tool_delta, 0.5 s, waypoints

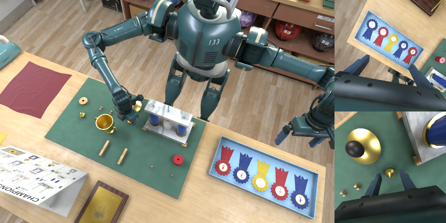R -184 941 422, 0 100 0, 78 0 -62, 50. L 456 689 223, -2 98 -21, -100 -1 7, 110. Base. Camera 984, 1 90 45, 100 -1 0

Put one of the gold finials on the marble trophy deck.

R500500514500500500460 L500500500 B500500500
